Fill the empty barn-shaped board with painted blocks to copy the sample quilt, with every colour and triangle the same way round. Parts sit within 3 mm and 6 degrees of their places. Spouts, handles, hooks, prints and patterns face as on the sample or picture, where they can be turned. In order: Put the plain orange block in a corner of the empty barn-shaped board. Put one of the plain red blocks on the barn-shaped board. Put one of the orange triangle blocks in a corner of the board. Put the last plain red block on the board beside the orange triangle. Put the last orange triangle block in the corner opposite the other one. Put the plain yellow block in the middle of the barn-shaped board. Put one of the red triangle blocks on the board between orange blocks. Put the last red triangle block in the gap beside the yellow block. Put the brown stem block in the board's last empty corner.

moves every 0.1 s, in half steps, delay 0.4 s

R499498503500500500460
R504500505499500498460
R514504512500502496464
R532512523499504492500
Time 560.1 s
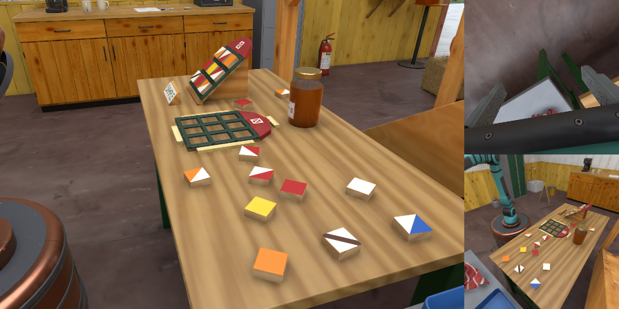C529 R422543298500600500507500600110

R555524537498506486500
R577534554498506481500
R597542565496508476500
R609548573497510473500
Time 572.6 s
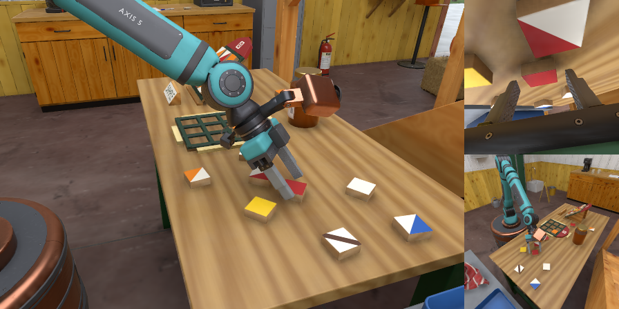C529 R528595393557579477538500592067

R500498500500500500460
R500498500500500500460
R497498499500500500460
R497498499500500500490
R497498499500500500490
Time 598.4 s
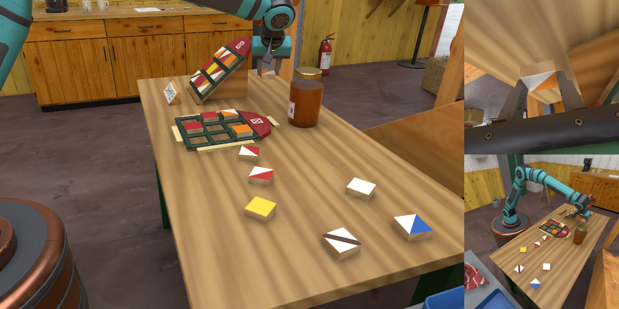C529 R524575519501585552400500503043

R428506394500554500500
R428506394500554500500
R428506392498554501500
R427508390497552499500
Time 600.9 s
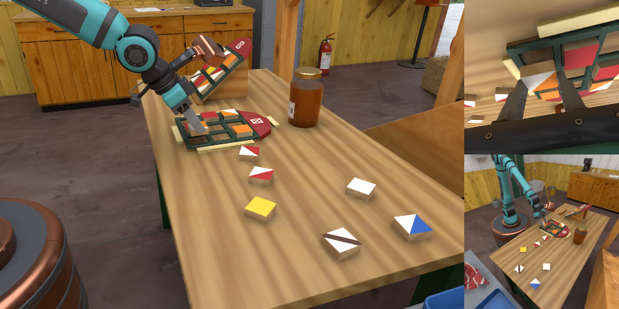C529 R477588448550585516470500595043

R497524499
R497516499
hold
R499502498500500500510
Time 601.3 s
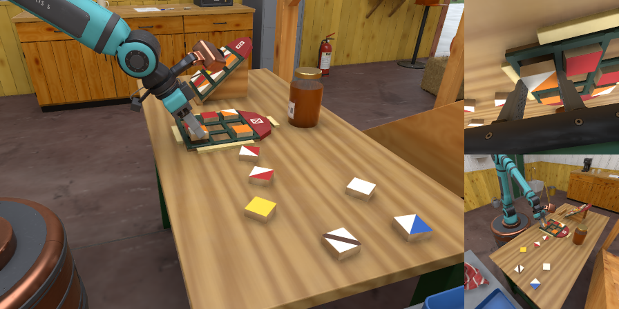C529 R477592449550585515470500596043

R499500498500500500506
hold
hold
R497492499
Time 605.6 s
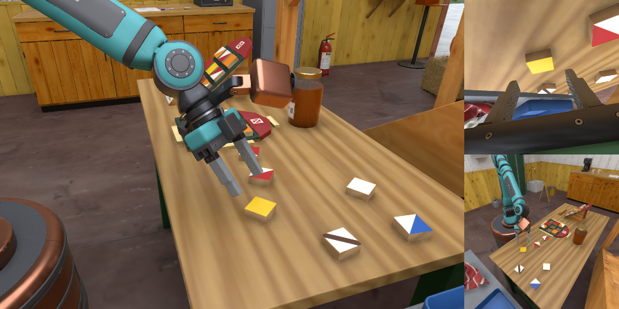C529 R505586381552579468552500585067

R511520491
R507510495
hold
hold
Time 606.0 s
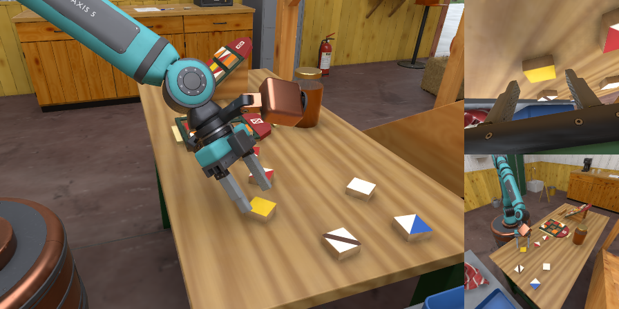C529 R509593378552579468552500585067

hold
R498498501500500500460
R498498501500500500460
R498498501500500500460
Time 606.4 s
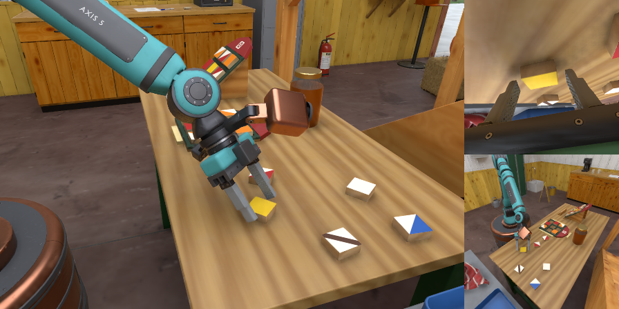C529 R511596377552579468552500585067

R500496500500500500460
R500496500500500500490
R500496500500500500490
R498486501500500500490
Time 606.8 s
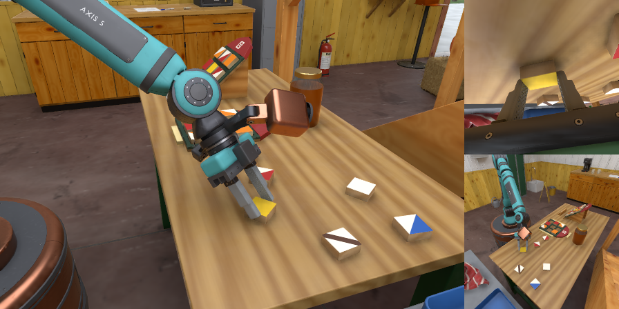C529 R511596377552579468552500585044

R498468501
R496452506
R495442513499496498500
R489442540499490498500
R479448574500480500500
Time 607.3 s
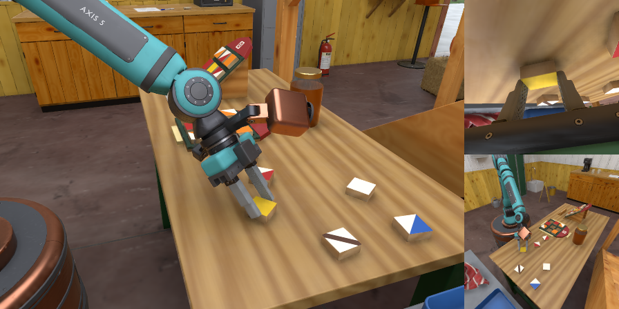C529 R511596377552579468552500585043

R471458610500470500500
R465468632500464500500
R462480640502462499500
R462486645502460499500
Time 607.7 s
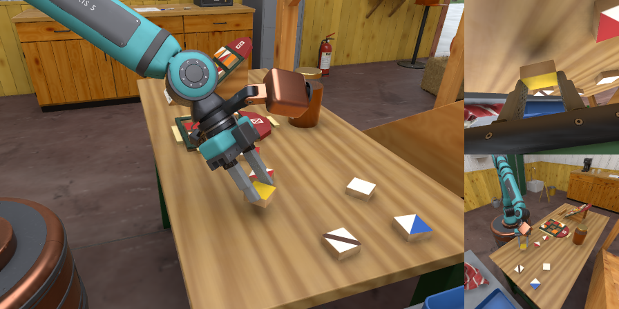C529 R510588380553579469550500587043

R461492647502460499500
R461494647502460499500
R458496646500460500500
R458496646503460501500
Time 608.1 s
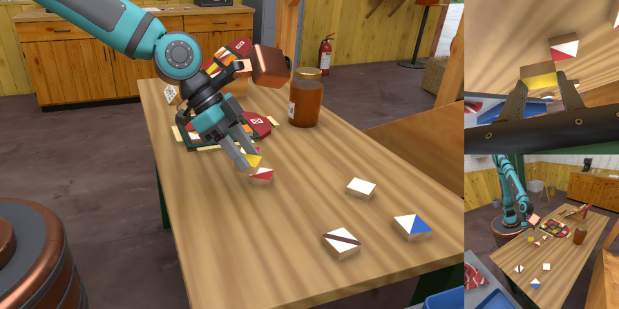C529 R505583400558579479533501594043

R458500646501460502500
R459500648503460501500
R459504648502460499500
R456506647502458499500
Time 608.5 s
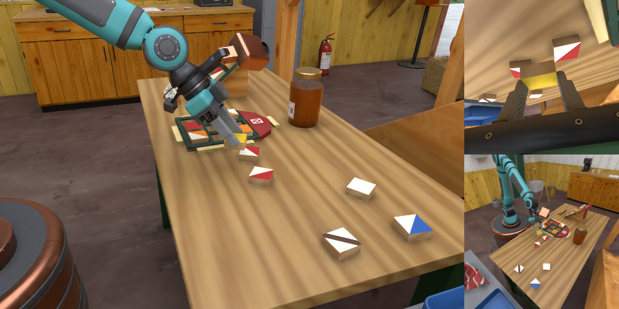C529 R499582422561579492513501599043

R459510639502460499500
R462516629503464501500
R470522602503472501500
R478526570501480502500
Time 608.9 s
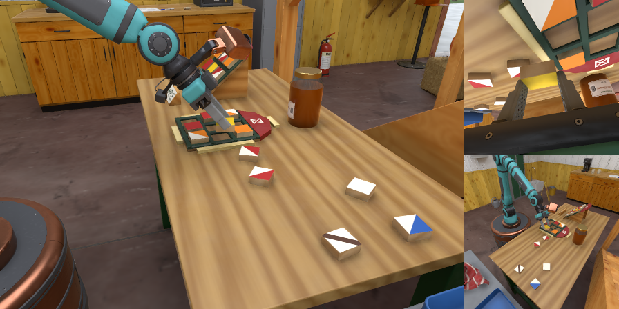C529 R493583445561579505492501600043

R487524540
R493516518500494500500
hold
hold
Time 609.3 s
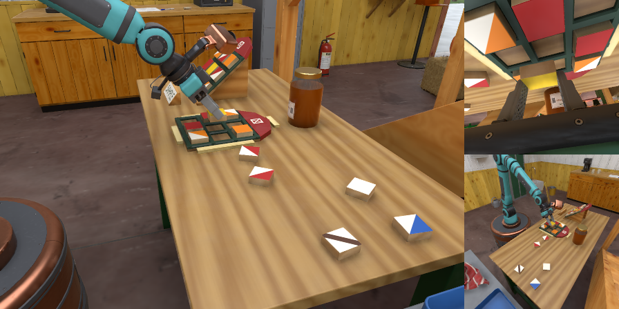C529 R488585464559579516474500596043

hold
hold
R499508498
R498518496
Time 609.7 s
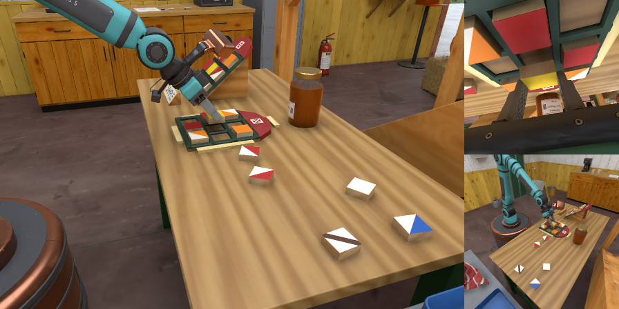C529 R487588467559579518470500595043

R498528496
R497528497
R497524499
R497518499
hold
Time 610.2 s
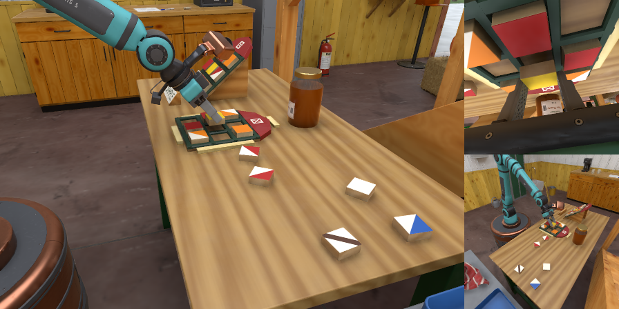C529 R487590467559579518470500595043

R497504499500500500510
R497498499500500500506
hold
hold
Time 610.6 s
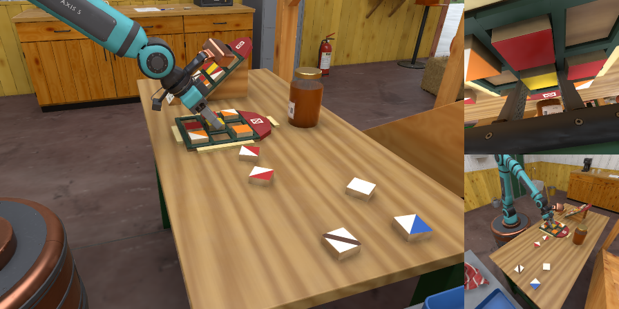C529 R487594467559579518470500595043

R497494499
R492474497
R489452494
R491438489500502500500
R501436482500506500512
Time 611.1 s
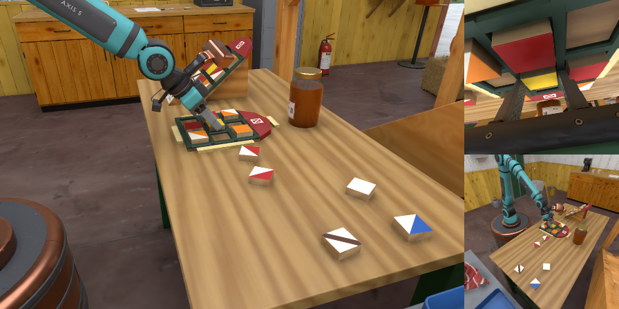C529 R487594467559579518470500595049

R528444458500518500500
R554452433502530499500
R567462408500540500500
R566472396500544500500
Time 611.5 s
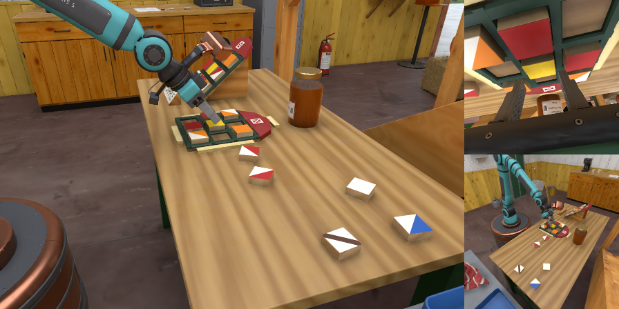C529 R485588466559579518470500595049

R556482387500546500500
R542490384499546498500
R528506388499544498500
R516518400499538498500
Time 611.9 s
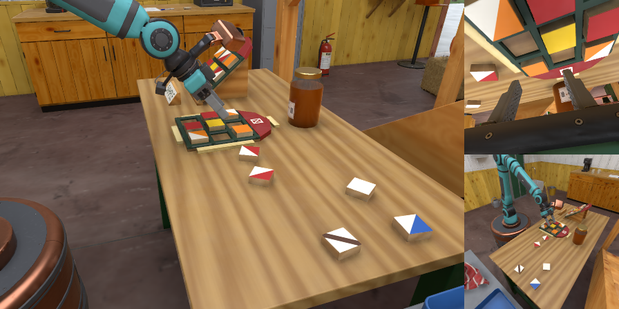C529 R493581456560579509485500599061

R510526426499526498500
R505528455497516499500
R504520479
hold
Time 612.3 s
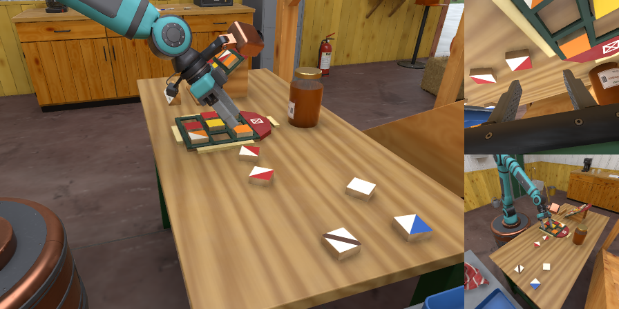C529 R500581439561579495509499600061

hold
R497500499500500500500
hold
hold
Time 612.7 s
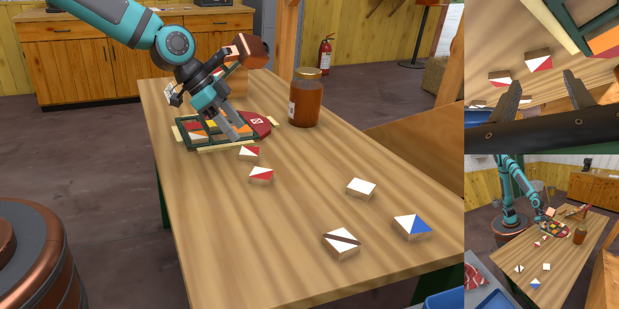C529 R501585432560579489518500598061

R507512497
R519528494
R532544493
R535552491
R532546493
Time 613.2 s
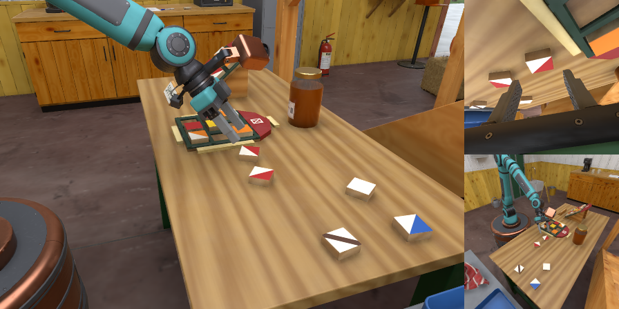C529 R501585432560579489518500598061

R524536494
R516520496
R508510499
hold
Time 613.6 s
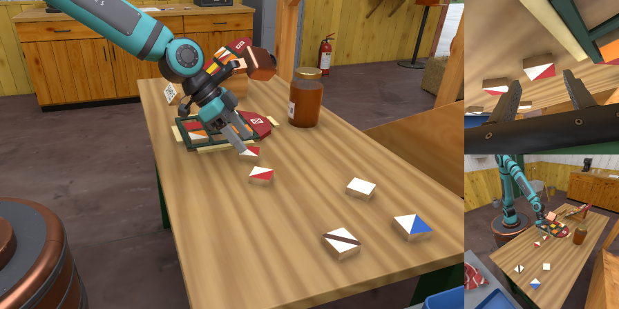C529 R506592431560579489518500598061

hold
hold
R499498498500500500460
R499498498500500500460
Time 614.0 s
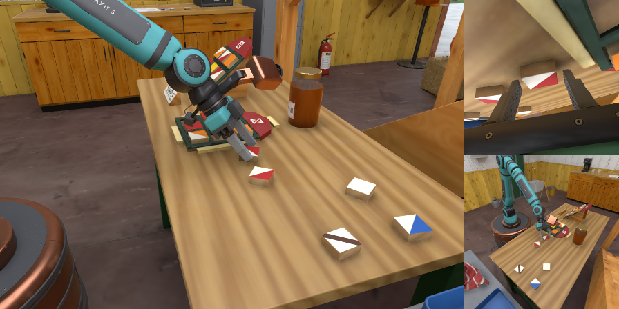C529 R509596430560579489518500598061

R497498499500500500460
R497496499500500500490
R497494499500500500490
R497478499500500500490
R498458501
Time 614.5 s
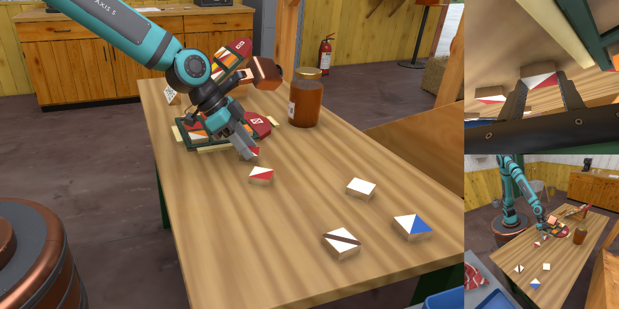C529 R509596430560579489518500598043

R496444502
R492438508502496499500
R479442526500484500500
R463446546500470500500
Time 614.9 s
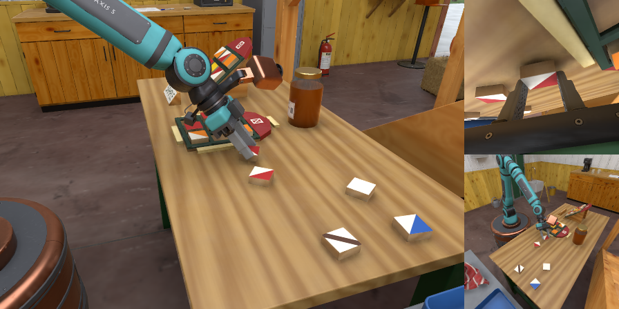C529 R509595430560579489518500598043

R451458564500460500500
R444474572502456499500
R443488574502454499500
R442498573502454499500
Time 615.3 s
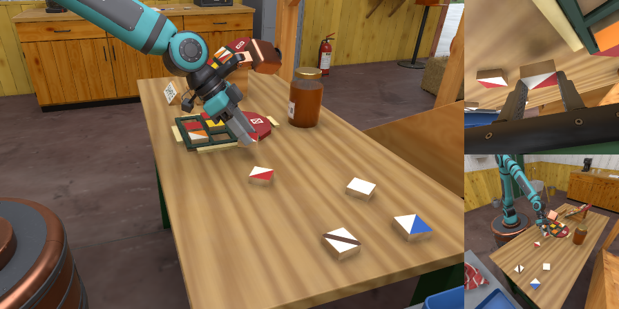C529 R507586432561579491514500599043

R445510569502458499500
R450522561500462500500
R464528544500472500500
R479528526
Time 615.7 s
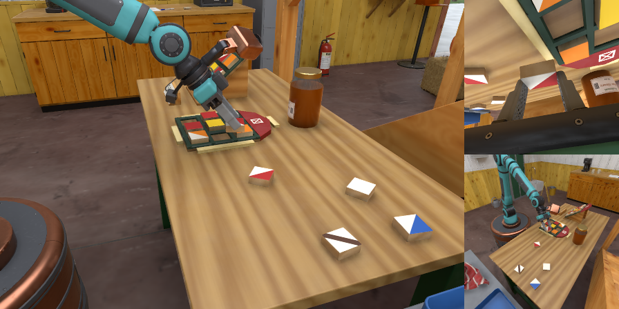C529 R499582443561579505491500600043

R489520511
hold
hold
hold
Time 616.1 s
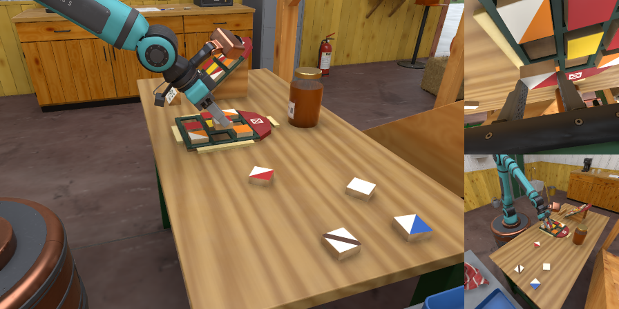C529 R492586452559579517472501596043

hold
hold
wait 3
R497508499
R497518499
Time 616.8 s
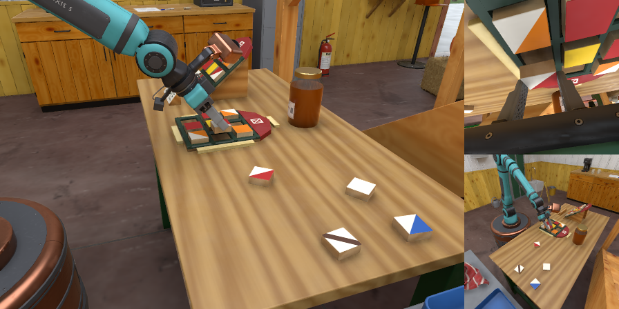C529 R491588453559579518470500595043

R497528499
R499530498500498500500
R499524498
R497518499
R497510499
R497504499500500500510
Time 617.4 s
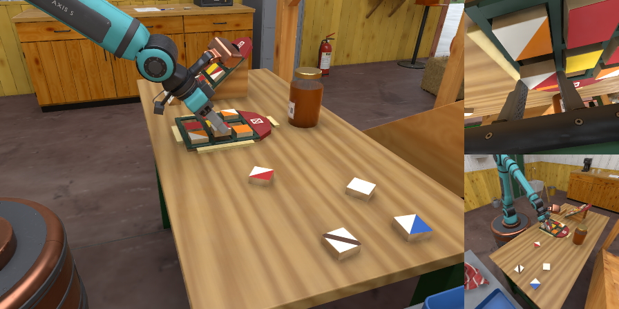C529 R491591453559579518470500595043

R498500501500500500506
hold
hold
R497492499
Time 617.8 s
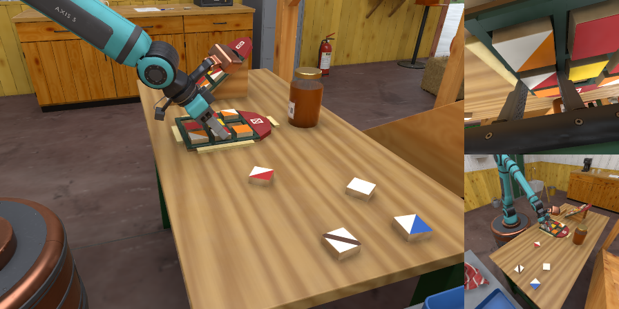C529 R491594453558579519470500595043

R492474497
R488452492
R490440487502498499500
R500440478500492500518
R519448459500482500500
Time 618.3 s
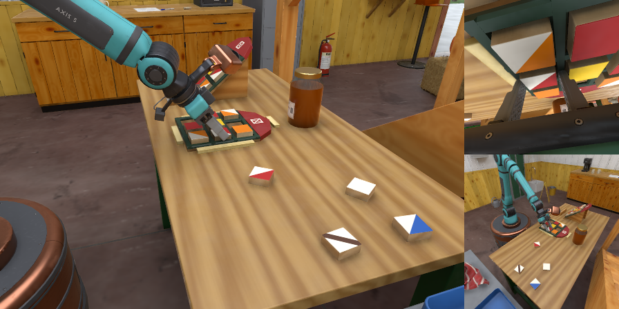C529 R491594453558579518470500595049

R538458440500472500500
R551468422502464499500
R556474411502458499500
R554480403502454499500
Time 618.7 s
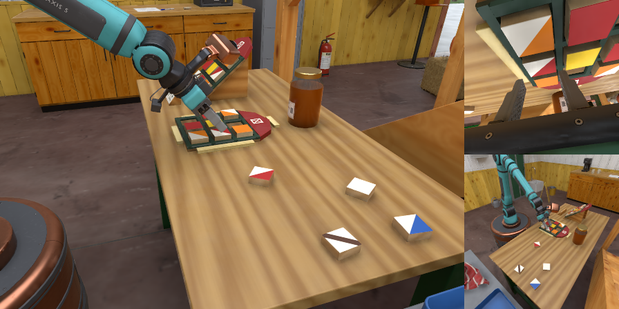C529 R490587451558579519469500595049

R551484400501452497500
R546488400501452497500
R542492399499452498500
R536494400500452500500
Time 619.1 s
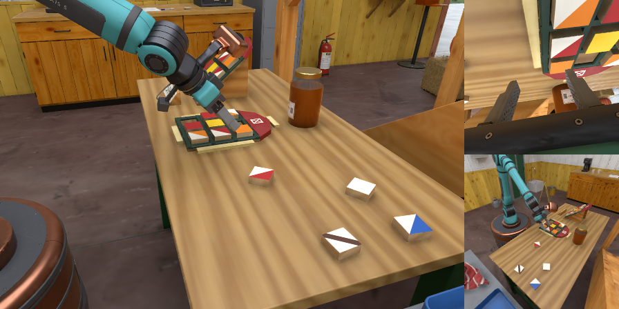C529 R497582441554579529453500588067

R531496400500452500500
R527498399500452500500
R521502402500452500500
R514510409500456500500
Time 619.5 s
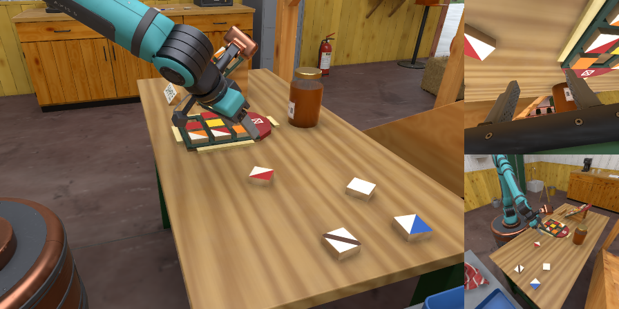C529 R504580426545579542432500573067

R506518421500460500500
R501524445500470500500
R498528470500480500500
R499522492
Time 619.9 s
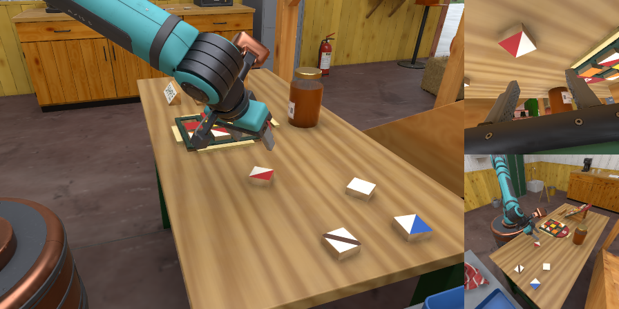C529 R509580410533579552415500553067

hold
hold
R498500501
hold
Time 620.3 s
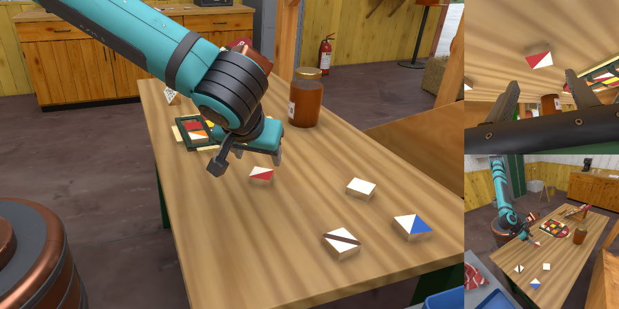C529 R510583400523578558407500537067

hold
hold
hold
R499498503
hold
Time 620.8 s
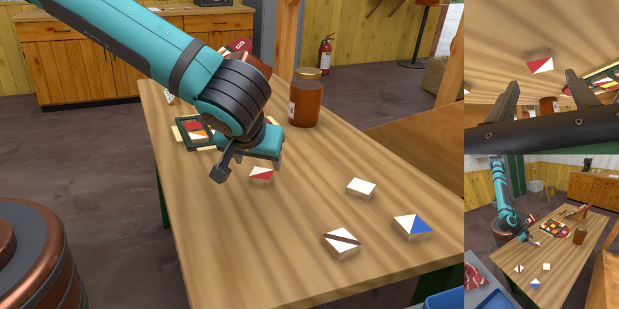C529 R510585400522578558406500535067

hold
R501512513
R506526524
R510544535
R513550540
R511546537
R507534527
R504520516
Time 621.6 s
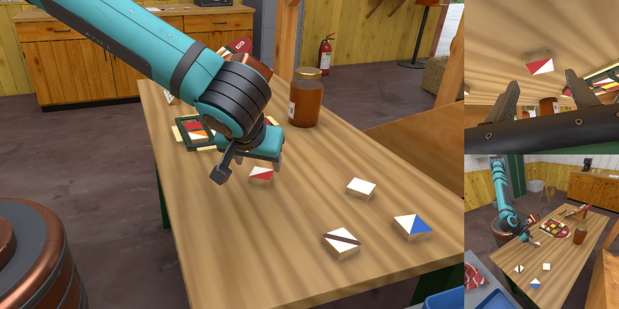C529 R510587401522578558406500535067

R502510510
hold
hold
hold
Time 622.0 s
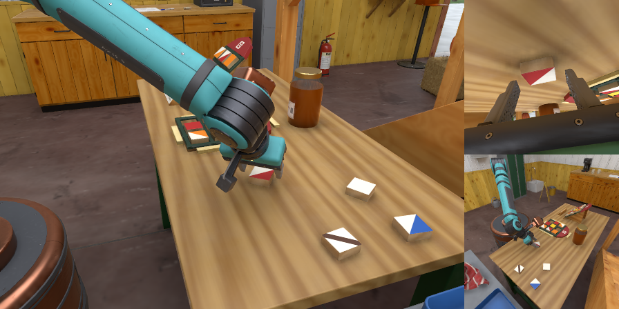C529 R513594406522578558406500535067

R498498501500500500460
R498498501500500500460
R498498501500500500460
R498498501500500500460
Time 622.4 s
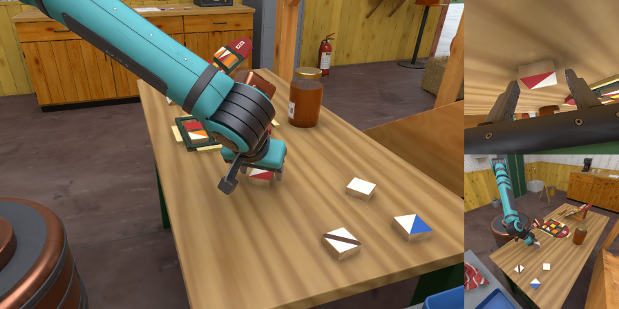C529 R513596408522578558406500535067

R498498501500500500490
R498498501500500500490
R498488501500500500490
R498468501
R498450505
R497440512500504500500
R493442535500514500500
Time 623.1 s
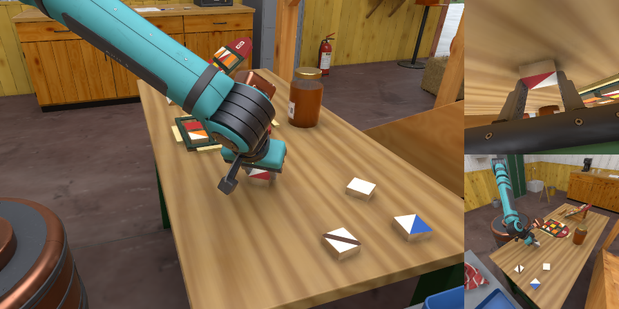C529 R513596408522578558406500535043

R488446568500528500500
R481456597499538498500
R478468616499546498500
R476478623499548498500
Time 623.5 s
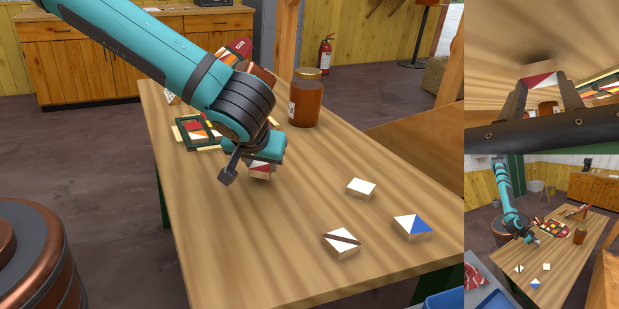C529 R513591408522578558407500536043

R477486625501550497500
R475490626501550497500
R475494624502550499500
R473496625502550499500
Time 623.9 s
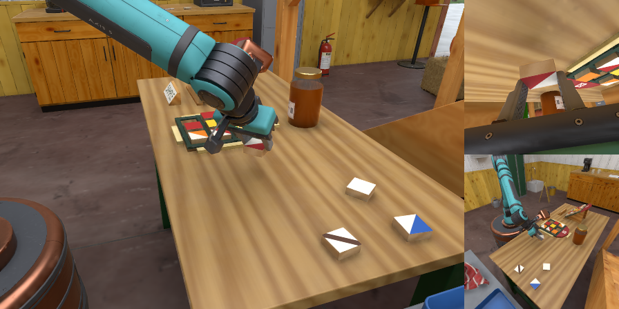C529 R511584420531579553414500551043

R472498623500550500500
R475500619499548498500
R475502611499546498500
R478506601501540497500
